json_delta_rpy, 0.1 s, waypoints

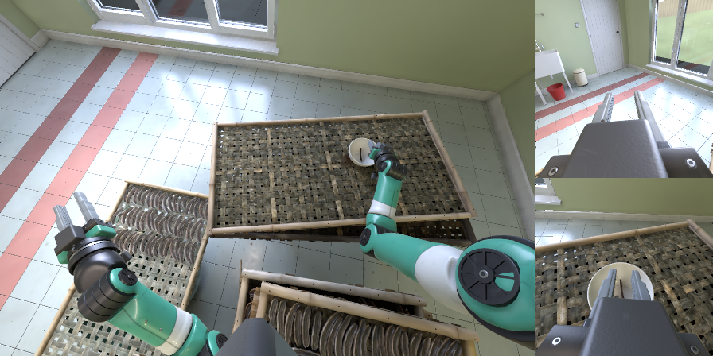R 189 -661 174, 35 -74 -57, -90 -43 0, 24. L 624 199 443, 99 0 -15, 0 -100 0, 33. Base. Camera 238 -40 839, 25 -26 -93, -73 -69 0

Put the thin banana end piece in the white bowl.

{"right": {"position": {"x": -0.8, "y": 1.5, "z": 10.8}, "rotation": {"roll": -1.6, "pitch": -0.8, "yaw": 0.0}}, "left": {"position": {"x": 0.1, "y": -0.3, "z": 0.7}, "rotation": {"roll": -0.5, "pitch": 0.3, "yaw": 0.3}}, "base": {"forward": 0.4, "left": -0.4, "turn_left": 0.0}}
